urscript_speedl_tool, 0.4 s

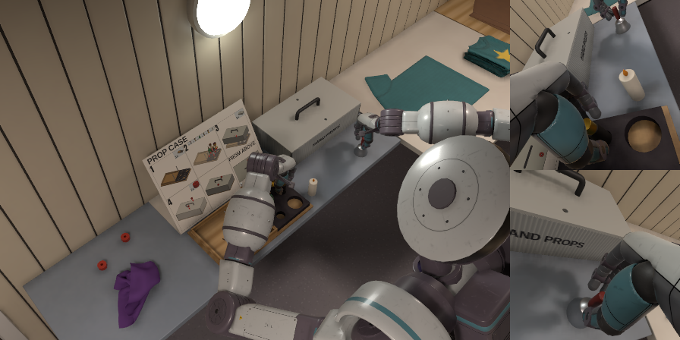R 413 1361 1270, -1 100 4, -19 -4 98, 28, tips 21 34 153, 30 83 154, 6 82 154. L 103 1355 1054, 2 100 3, -46 4 -89, 36, tips 21 -30 153, 30 -86 154, 6 -86 154. Base. Camera 2230, 0 77 64, 100 0 0

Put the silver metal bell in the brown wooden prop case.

speedl(in_tool([-0.001, 0.001, 0.001, 0.00, 0.00, 0.02]), a=5) # right
rq_move(215) # right
set_thumb([0.000, 0.014, -0.001]) # right
set_index([0.000, -0.011, 0.001]) # right
set_middle([0.000, -0.012, 0.000]) # right
speedl(in_tool([0.000, 0.000, 0.000, 0.00, 0.00, 0.00]), a=5) # left
rq_move(176) # left
set_thumb([0.000, 0.000, 0.000]) # left
set_index([0.000, 0.000, 0.000]) # left
set_middle([0.000, 0.000, 0.000]) # left
set_base([0.000, 0.000, 0.000])
